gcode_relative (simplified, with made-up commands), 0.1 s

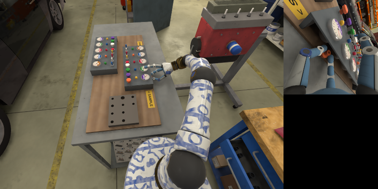R 642 -13 905, 3 91 -41, 87 18 46, 66, tips 0 -20 147, 71 41 146, -19 10 147. Base. Camera 14 140 1542, 60 -9 -80, -14 -99 0

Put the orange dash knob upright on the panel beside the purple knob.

G91 G1 X0.0 Y0.0 Z0.0 A0.0 B0.0 C0.0 S60.4
M100 (thumb) 0.0 1.5 -0.4
M100 (middle) 1.3 -0.7 0.6
